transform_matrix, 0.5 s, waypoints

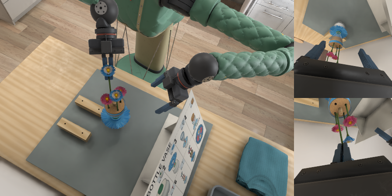R 676 258 1196, 59 49 -65, -64 77 -1, 5. L 613 421 1128, 38 -43 -82, 76 65 0, 100. Base. Camera 976 545 1807, -44 -20 -88, -55 83 9
right matrix: -0.491 -0.644 0.587 0.676 -0.419 0.765 0.489 0.258 -0.763 -0.006 -0.646 1.196; gripper: 0.005
left matrix: -0.534 0.758 0.376 0.613 0.621 0.653 -0.433 0.421 -0.573 0.002 -0.819 1.128; gripper: 0.100
base: 0.000 0.000 0.000

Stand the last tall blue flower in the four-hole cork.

right matrix: -0.490 -0.644 0.587 0.676 -0.419 0.765 0.489 0.259 -0.764 -0.006 -0.645 1.159; gripper: 0.000
left matrix: -0.533 0.757 0.377 0.613 0.621 0.653 -0.433 0.421 -0.574 0.003 -0.819 1.129
